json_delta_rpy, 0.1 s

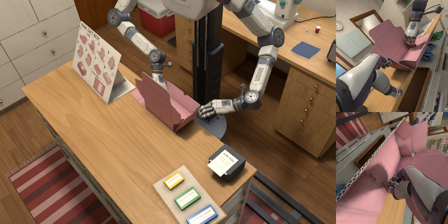R 385 36 880, 57 -18 -80, 19 98 -8, 0, tips 17 43 122, 22 55 125, 4 55 124, -12 54 123, -27 53 109. L 315 354 930, 32 -38 -87, -57 65 -50, 83, tips 15 3 124, 20 -95 127, 4 -96 125, -12 -97 122, -28 -97 106. Base. Camera 1082 917 2092, -43 -48 -77, -69 72 -7

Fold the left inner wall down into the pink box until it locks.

{"left": {"position": {"x": -3.0, "y": -9.9, "z": 1.3}, "rotation": {"roll": -1.9, "pitch": 0.3, "yaw": 2.9}, "index": {"index_x": 0.5, "index_y": -1.3, "index_z": -0.5}}}
